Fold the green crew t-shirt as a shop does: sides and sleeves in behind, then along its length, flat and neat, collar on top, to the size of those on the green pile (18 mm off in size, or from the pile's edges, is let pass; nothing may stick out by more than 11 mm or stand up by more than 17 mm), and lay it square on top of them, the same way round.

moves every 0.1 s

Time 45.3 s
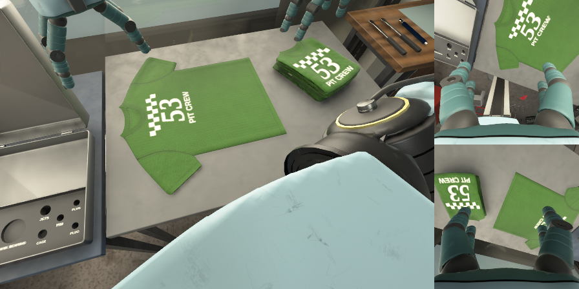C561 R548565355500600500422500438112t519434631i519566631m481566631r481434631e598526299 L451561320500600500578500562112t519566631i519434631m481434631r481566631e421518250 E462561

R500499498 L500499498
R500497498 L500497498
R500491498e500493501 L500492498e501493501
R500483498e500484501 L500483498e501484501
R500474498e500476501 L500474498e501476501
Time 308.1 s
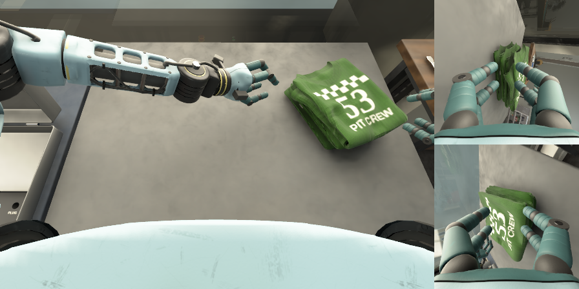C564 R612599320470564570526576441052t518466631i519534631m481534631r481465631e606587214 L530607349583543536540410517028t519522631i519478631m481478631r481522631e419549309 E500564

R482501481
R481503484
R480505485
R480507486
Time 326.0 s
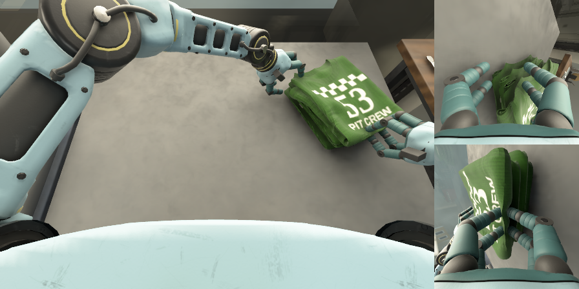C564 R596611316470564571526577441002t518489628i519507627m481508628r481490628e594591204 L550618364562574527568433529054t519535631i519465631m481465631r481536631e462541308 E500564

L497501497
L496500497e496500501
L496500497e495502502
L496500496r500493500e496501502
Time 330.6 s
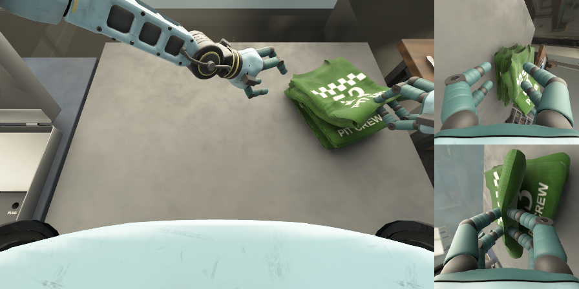C564 R592594325470564570525577441002t518489628i519507627m481508628r481490628e606589216 L532602351575558532553418523050t519534631i519467631m481467631r481533631e439521306 E500564

R495486509 L494497490502500495500i500499500m500501500
R495486509 L494498490502500496500t500499500i500501500m500502500r500499500
R495486509 L494498490502500496500i500499500m500499500
R495487509 L494498490502500496500i500502500m500501500r500499500
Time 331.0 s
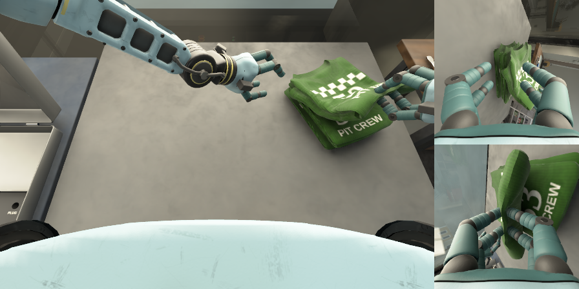C564 R591590328470564570525577441002t518489628i519507627m481508628r481490628e610587220 L530601348578553534549415521049t519533631i519468631m481468631r481533631e437519306 E500564

R494487509 L495498490502501495500i500500501m500499500
R494487509e512488513 L495498491502501495500i500500501m500500499
R494488510 L496498491502500495500i500499500m500500499e490507502
R495488510e511490515 L496499492502500495500t500499500i500502499m500502500r500499500e489507503
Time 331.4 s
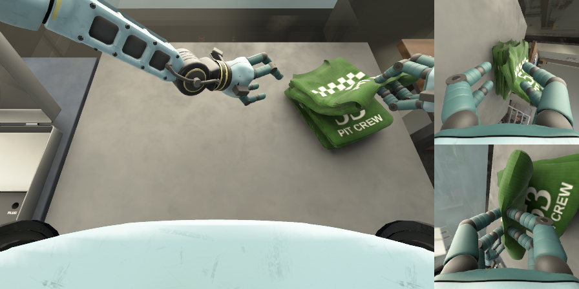C564 R589586331470564570525577441002t518489628i519507627m481508628r481490628e613584224 L529601345581548534544412519049t519533631i519468632m481468631r481532631e435520306 E500564

R496488510499501500500e501509525 L497499492502500495500i500501500m500500501e488509503
R494487511e490526537 L497499493502500495500e488511503
R493488513499500499500e483535545 L497499493502500496500e487512503
R491487514e481532548 L497499495502500496500t500499500m500501500
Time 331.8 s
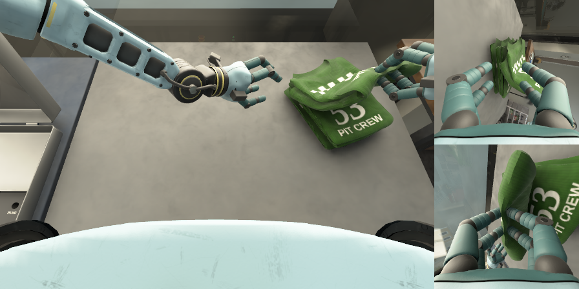C564 R588582335470565570525576440002t518489628i519507627m481508628r481490628e612589234 L528600343583543536540410517047t519532631i519469631m481468631r481532631e431523307 E500564

R492488513e481524545 L497499496502500495500
R492488512e484517540 L498499497502500495500e488515504
R493489510499500499500e487511534
R494491508e489507529
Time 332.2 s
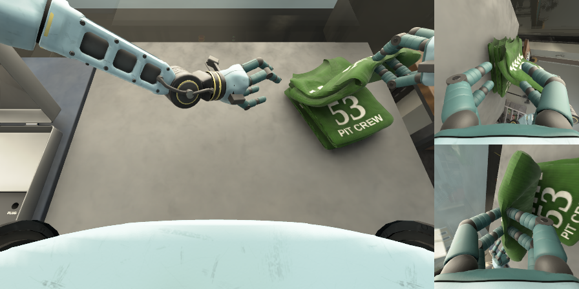C564 R586579340470566569526575440002t518489628i519507627m481508628r481490628e607596247 L528600342585539537535408515046t519531631i519469631m481469631r481532631e428526307 E500564

R496493506e491504523
R497494504e494503516
R498496502500500500500e497501510
Re498500506
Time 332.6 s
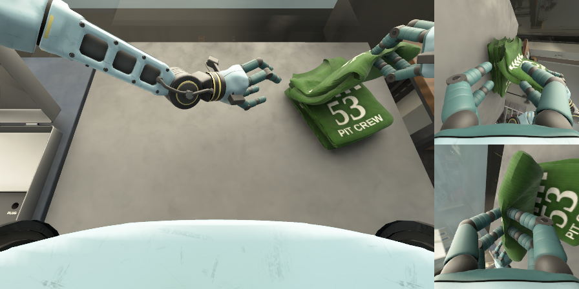C564 R585577342471566569526575439002t518489628i519507627m481508628r481490628e605597253 L528600342585538537535408515046t519531631i519469631m481469631r481532631e427527307 E500564

hold
hold
hold
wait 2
R497498504e498500507
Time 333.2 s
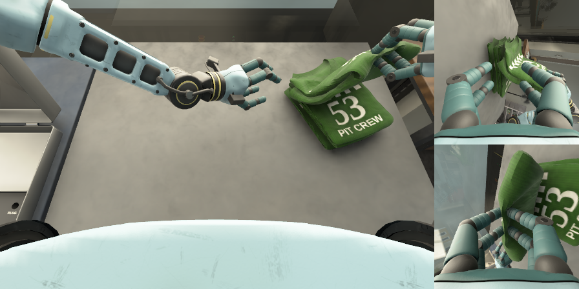C564 R585577342471567569526575439002t518489628i519507627m481508628r481490628e604597253 L528600342585538537535408515046t519531631i519469631m481469631r481532631e427527307 E500564

R494496508e495501514
R492495512e493501519
R492494514501500500500e492501520
R492494514e492500519
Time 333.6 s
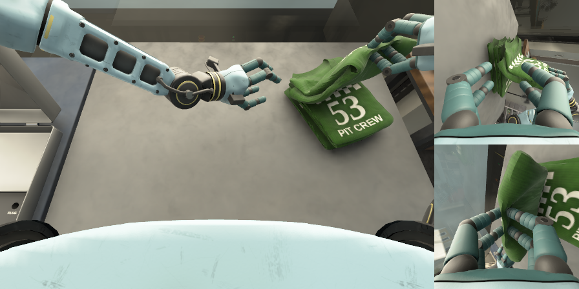C564 R583576345471566569526575439002t518489628i519507627m481508628r481490628e602598258 L528600342585538537535408515046t519531631i519469631m481469631r481532631e427527307 E500564

R492494514e493500518
R492494514502500501500e493499518
R492494514e493499517
R492494514e493498517
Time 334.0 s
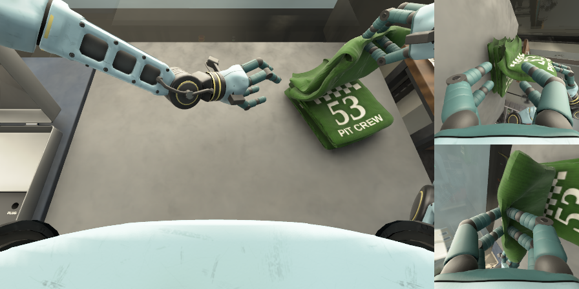C564 R581574350470565569526576440002t518489628i519507627m481508628r481490628e600597264 L528600342585538537535408515046t519531631i519469631m481469631r481532631e427527307 E500564

R492494513e494497515
R494496509501500500500e495498511
R496497505
R498498501
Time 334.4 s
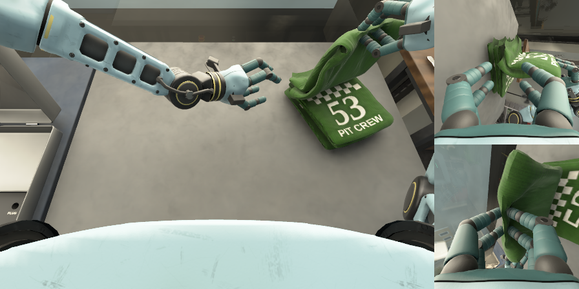C564 R579573354470565570526576440002t518489628i519507627m481508628r481490628e599597268 L528600342585538537535408515046t519531631i519469631m481469631r481532631e427527307 E500564

hold
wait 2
R499498499 L499500499
R499495499e500496501 Le499503502
R499491499e500492501 Le500502503
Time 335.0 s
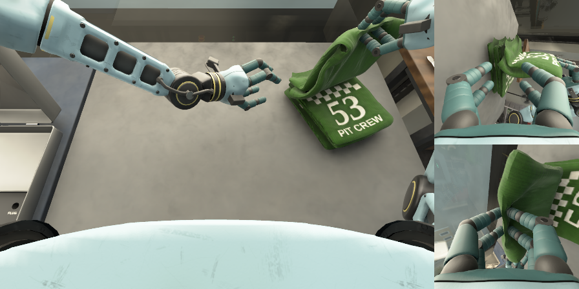C564 R579572354470565570526576441002t518489628i519507627m481508628r481490628e599597268 L528601342585538537535408515046t519531631i519469631m481469631r481532631e427527307 E500564

R499487499e500487500 L499500499e501500504
R499484499e500484500 Le502499505
R499480498e500480500 Le503497505
R499477498e500478500 Le504497505
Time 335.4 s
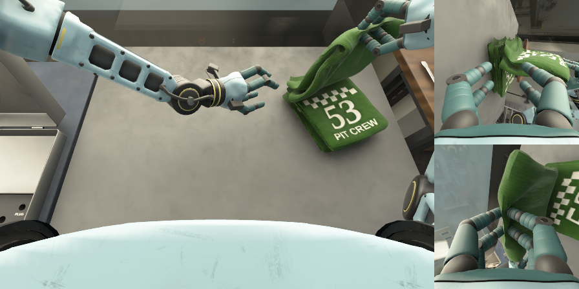C565 R577573349469565570526576441002t518489628i519507627m481508628r481490628e597598263 L526606336585538537535408516046t519531631i519469631m481469631r481532631e426532302 E500564

R499474498e500475501 Le504496505
R499473499e500474501 Le504497505
R499472499e500473501 Le504497505
R499472499e500472501 Le504496504
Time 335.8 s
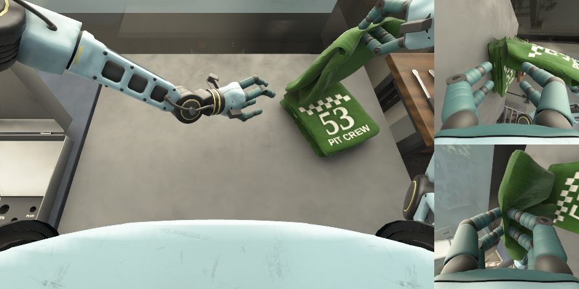C565 R581570345470565570526576441002t518489628i519507627m481508628r481490628e601596259 L530612332585538537535408515046t519531631i519469631m481469631r481532631e431537300 E500564

R499472499e500472501 Le505496503
R499473499e499473500 Le505496503
R499475499e499475500 Le505496502
R499478499e499478500 Le504497501
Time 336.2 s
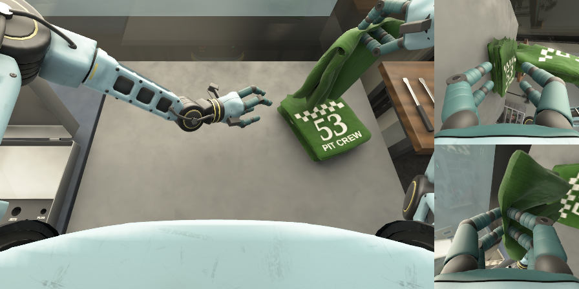C564 R581571351469565570526576441002t518489628i519507627m481508628r481490628e601596265 L530622338585538537535408515046t519531631i519469631m481469631r481532631e432545306 E500564

R499481498e500482500 L499499499e503497501
R499485498e500486501 Le502498500
R499489499e500490501 L499498499
hold
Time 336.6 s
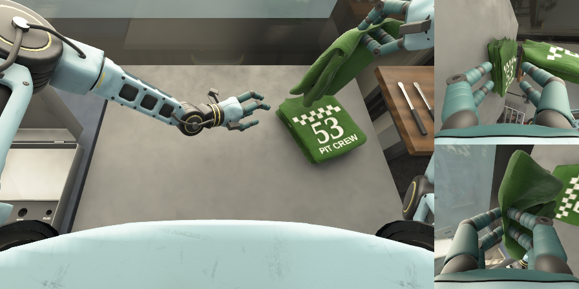C564 R576576350469565570526576441002t518489628i519507627m481508628r481490628e597601264 L525631337585538537535408516046t519531631i519469631m481469631r481532631e429553305 E500564

hold
hold
hold
hold
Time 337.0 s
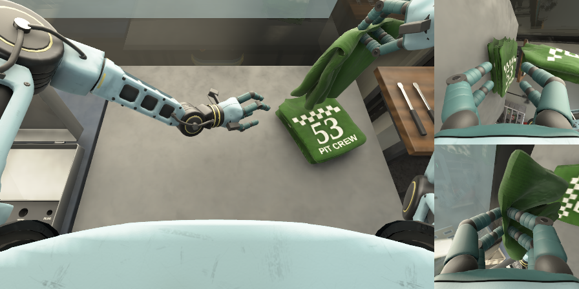C564 R581570355469565570526576441002t518489628i519507627m481508628r481490628e601594269 L530625342585538537535408516046t519531631i519469631m481469631r481532631e433547311 E500564

hold
hold
hold
hold
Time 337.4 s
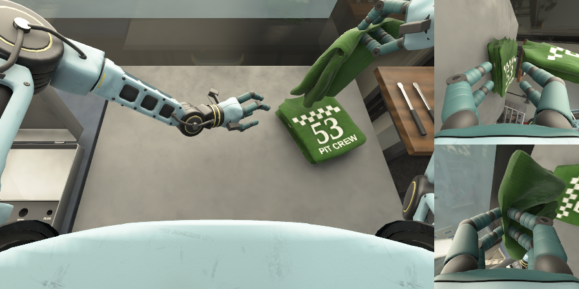C564 R581570355469565570526576441002t518489628i519507627m481508628r481490628e601594269 L530625342585538537535408516046t519531631i519469631m481469631r481532631e433547311 E500564

hold
hold
hold
hold
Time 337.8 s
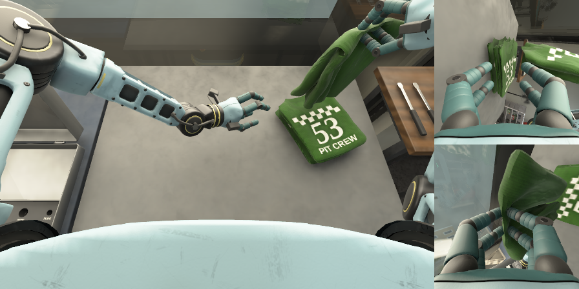C564 R581570355469565570526576441002t518489628i519507627m481508628r481490628e601594269 L530625342585538537535408516046t519531631i519469631m481469631r481532631e433547311 E500564

hold
hold
hold
hold
hold
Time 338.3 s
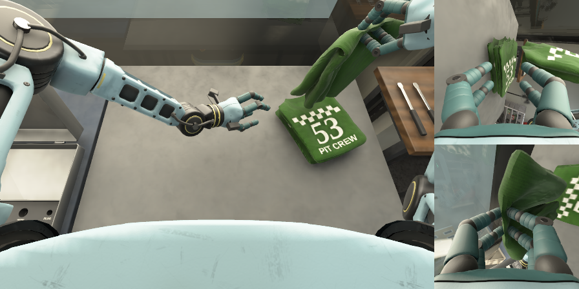C564 R581570355469565570526576441002t518489628i519507627m481508628r481490628e601594269 L530625342585538537535408516046t519531631i519469631m481469631r481532631e433547311 E500564

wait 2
R498499498
L499500499
Re498497497 Le501501500
Re498495495 Le502500500
R499499499e497493492 Le503499500
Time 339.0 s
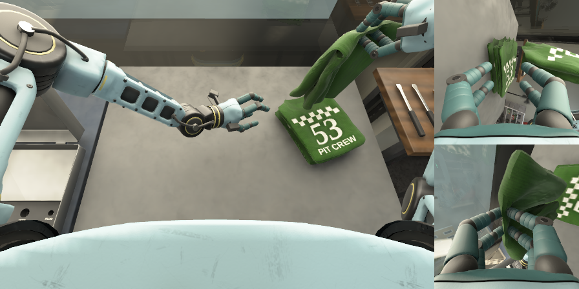C564 R581571355469565570526576441002t518489628i519507627m481508628r481490628e601595268 L530627342585538537535408515046t519531631i519469631m481469631r481532631e433548311 E500564

Re496492490 Le504499500
R499500499e495490488 L499500498e505498499
Re494488487 Le506497499
Re493486486 Le506497498
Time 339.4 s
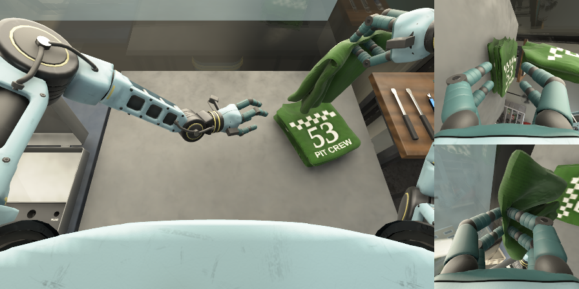C564 R580580353469565570526576441002t518489628i519507627m481508628r481490628e599600263 L529635340584538538535408516046t519531631i519469631m481469631r481532631e434555308 E500564

Re493485485 Le507497497
Re492484485 Le507496496
Re492483485 Le508496496
Re493482485 Le508496495
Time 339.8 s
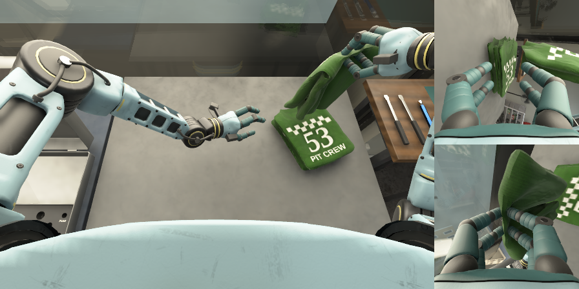C565 R580587350470565570526576441002t518489628i519507627m481508628r481490628e596602254 L530642338585538537535408515046t519531631i519469631m481469631r481532631e436561306 E500564

Re493481486 Le509495495
R499499498e493481486 Le510495494
Re493480487 Le510495494
Re493482489 Le509495494
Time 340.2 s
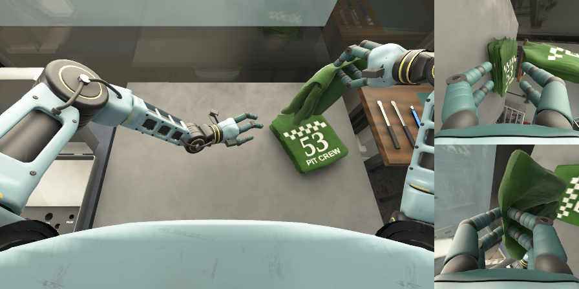C564 R576595347469565570526576441002t518489628i519507627m481508628r481490628e590604247 L525650335585538537535408515046t519531631i519469631m481469631r481532631e435568301 E500564

Re494484491 L499498499e508496494
Re496487494 Le507496495
R499498499
Re498493498 Le504498498
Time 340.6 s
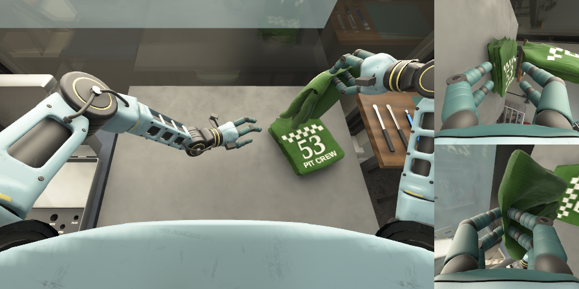C564 R578605352470565570526576441002t518489628i519507627m481508628r481490628e590610249 L527660340585538537535408515046t519531631i519469631m481469631r481532631e439576304 E500564

hold
hold
hold
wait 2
R498499501497499499500
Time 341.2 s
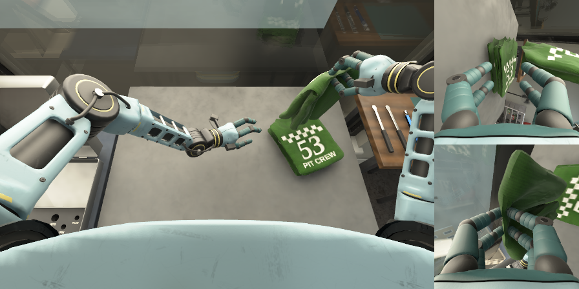C564 R578606352470565570526576441002t518489628i519507627m481508628r481490628e589610248 L527661340585538537535408515046t519531631i519469631m481469631r481532631e439577304 E500564

R497499502494497497500
R497499504491496495500
R497499505490495495500
R497499505490496495500
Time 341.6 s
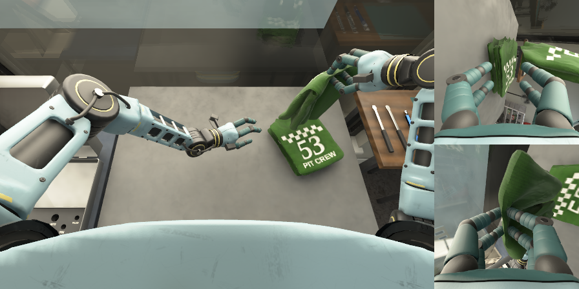C564 R578606354470571563531570436002t518489628i519507627m481508628r481491628e592607253 L527661340585538537535408515046t519531631i519469631m481469631r481532631e439577304 E500564

R497499504490496495500t500526485i500466473
R497499504490496495500
R497499504490495494500
R496499504489495494500r500536472
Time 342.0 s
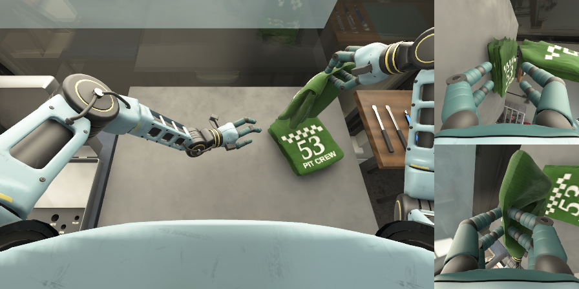C564 R577607355471580553538561430002t518489628i519507628m481508628r481491628e595603261 L527661340585538537535408515046t519531631i519469631m481469631r481532631e439577304 E500564

R496499504488496493500
R497499505487496492500
R497499505487496492500r500536472
R497499504487496492500i500465472
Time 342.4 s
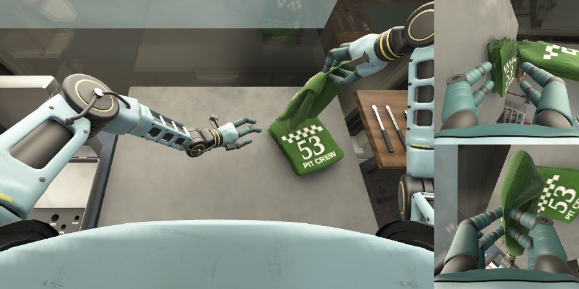C564 R576607357476588540546547424002t519490628i519508628m481508628r481491628e596598269 L527661340585538537535408515046t519531631i519469631m481469631r481532631e439577304 E500564

R497499504487496491500
R497499504487497491500
R496499504487498491500i500464472
R496499504488500492500m500463471
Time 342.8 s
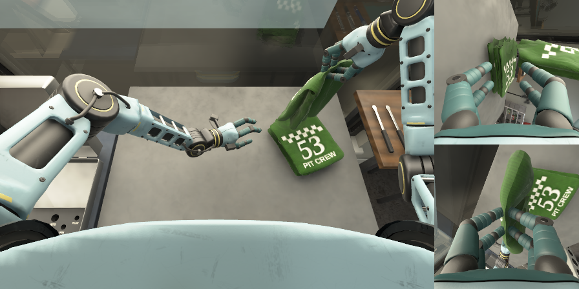C564 R576608358483595525552530420002t519490628i519508628m481509628r481491628e595593278 L527661339585538537535408515046t519531631i519469631m481469631r481532631e439577303 E500564

R496499504488500491500i500464471r500536472
R496500504488500491500
R496500504487500491500
R496500503487500491500e493478522
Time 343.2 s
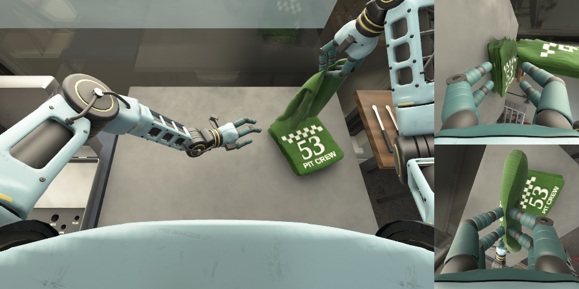C564 R575608360492599511554514417002t519490628i519508628m481509629r481492628e591588286 L527661339585538537535408515046t519531631i519469631m481469631r481532631e439577303 E500564

R496500502487500491500m500463470e498473520
R498500501488500491500e502470518
R499500500488500492500e501469517
R499500499488500492500e498469518
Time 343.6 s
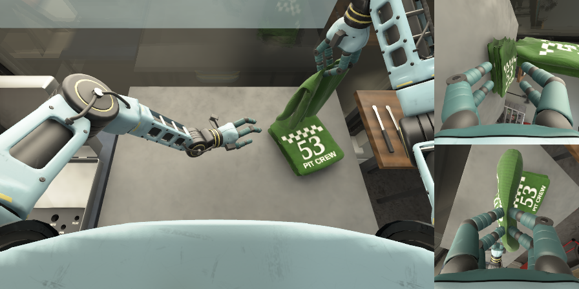C564 R575609360502600497555496417002t519491628i519509629m481509629r481492628e591579291 L527661339585538537535408515046t519531631i519469631m481469631r481532631e439577303 E500564

R499500499488501492500i500463470e495469518
R499500499488502492500e491470518
R499499500489503493500e488473516
R499499500489503493500m500462470e484474516
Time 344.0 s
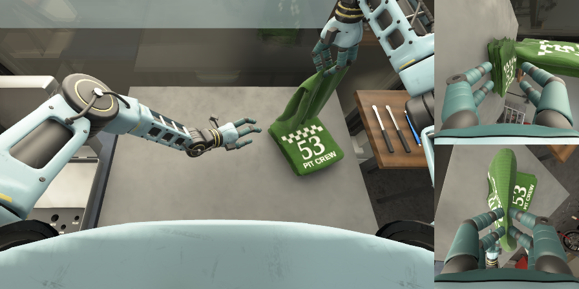C564 R575609360511598483553480418002t519491628i519509629m481509629r481492628e589570297 L527661339585538537535408515046t519531631i519469631m481469631r481532631e439577303 E500564

R499499499490503494500
R498499499490504494500e478479516
R498499499490504494500e475478516
R498499499490504493500
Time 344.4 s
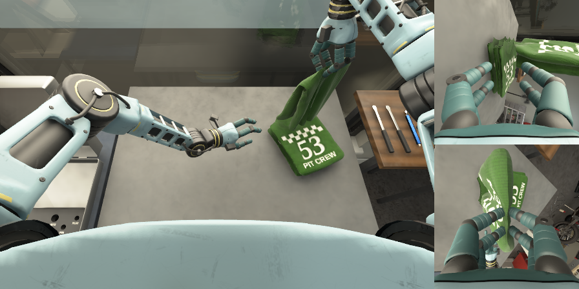C564 R575609360516594470548466419002t518491627i519509629m481509629r481492628e584563301 L527661339585538537535408515046t519531631i519469631m481469631r481532631e439577303 E500564

R499498500490504493500e464481514
R499498499m500462469
hold
hold
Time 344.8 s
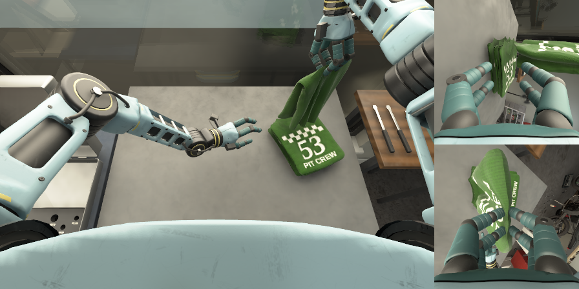C564 R575609360520590462543457421002t518491627i519509629m481509629r481493628e576558305 L527660339585538537535408515046t519531631i519469631m481469631r481532631e439577303 E500564

hold
hold
hold
hold
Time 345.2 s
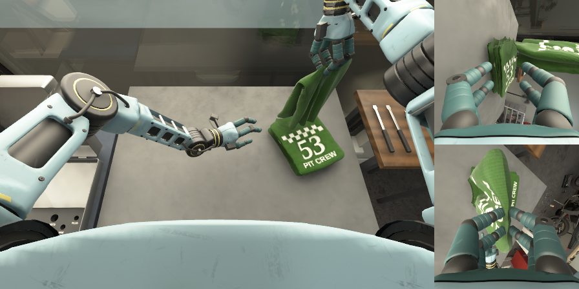C564 R575609360520590462543457421002t518491627i519509629m481509629r481493628e576558305 L527660339585538537535408515046t519531631i519469631m481469631r481532631e439577304 E500564

hold
hold
R499499496
R499499495
hold
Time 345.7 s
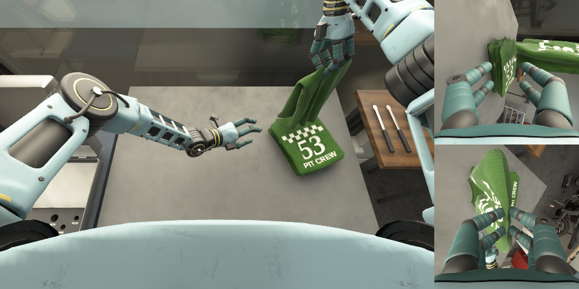C564 R575609360520590462543457421002t518491627i519509629m481509629r481493628e576558305 L527660339585538537535408515046t519531631i519469631m481469631r481532631e439577303 E500564

hold
hold
hold
hold
hold
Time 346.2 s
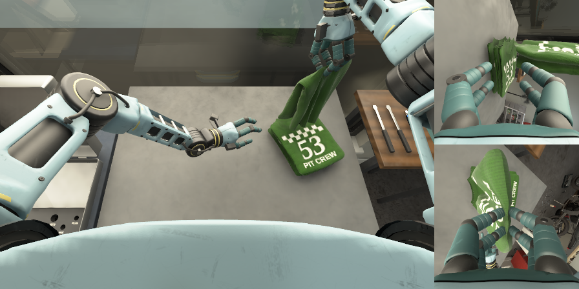C564 R575609360520590462543457421002t518491627i519509629m481509629r481493628e577558305 L527660339585538537535408515046t519531631i519469631m481469631r481532631e439577303 E500564

hold
hold
hold
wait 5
L499494499497500496500
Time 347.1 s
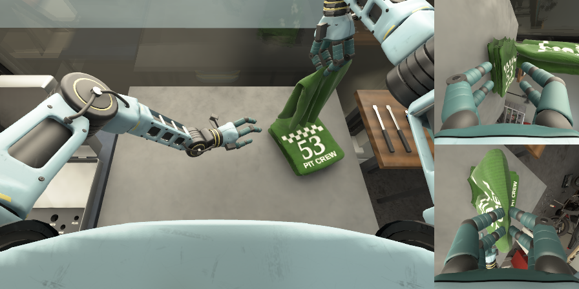C564 R575609360520590462543457421002t518491627i519509629m481509629r481493628e577558305 L527660339585538537535408516046t519531631i519469631m481469631r481532631e439577303 E500564

L499489499493500493500e491502498
L499484499489499490500e487503498
L499483499488499489500e484504497
L499482499488499489500e485504497
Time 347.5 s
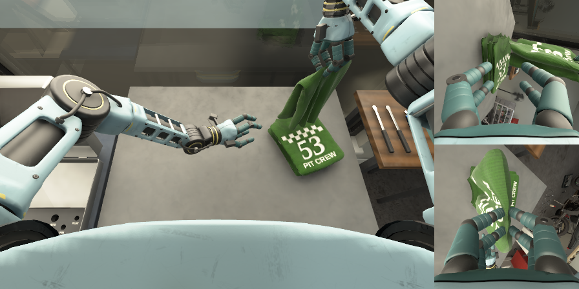C564 R575609360520590462543457421002t518491627i519509629m481509629r481493628e577558305 L527656339588533534525407526046t519531631i519469631m481469631r481532631e435577303 E500564

L500482499488499489500e487504497
L500482499488499489500e488503497
L501481499489499489500e489504497
L500481500489498488500e490503497
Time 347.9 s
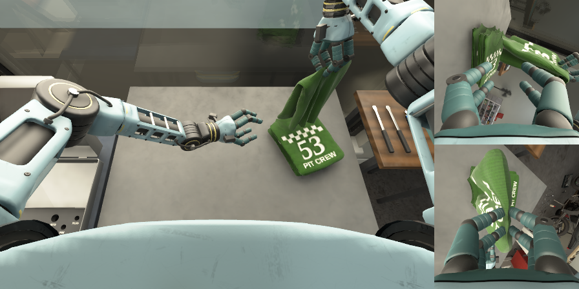C564 R575609360520590462543457421002t518491627i519509629m481509629r481493628e577558305 L528651339591527531514409539046t519531631i519469631m481469631r481532631e431579302 E500564

L500481499488498488500t500503500i500497500m500497500r500502501e492502498
L500481499488499488500r500502501e494500499
L501480499488499489500t500503500m500497500r500503500
L502480500487499489500
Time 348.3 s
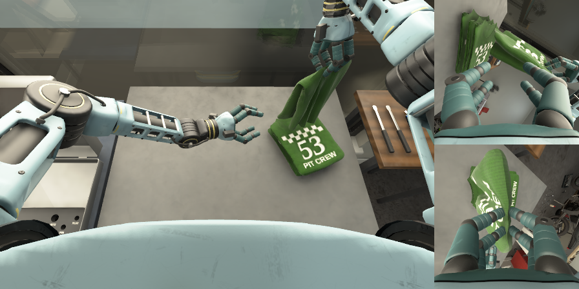C564 R575609360520590462543457421002t518491627i519509629m481509629r481493628e577558305 L528644340594519529501414551052t519534631i519466631m481466631r481534631e428579302 E500564

L502478500485498489500t500502500i500498500m500498500
L503478500484497489500t500501500
L504477500484497490500t500501500i500498500m500498500r500501500
L504476500484497490500t500501500
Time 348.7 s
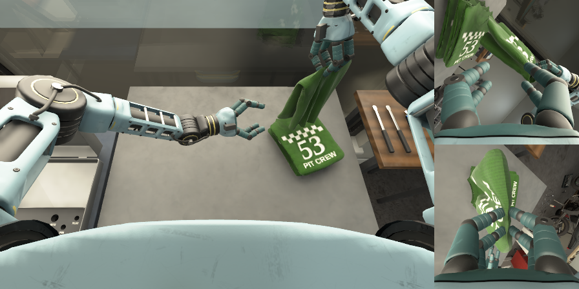C564 R575609360520590462543457421002t518491627i519509629m481509629r481493628e577558305 L529637340595513529490425566055t519535631i519465631m481465631r481535631e427577302 E500564

L505476500484497490500t500502500i500498500m500498500r500502500
L505476500483497489500
L506476500483497489500r500502500
L507476500483497489500
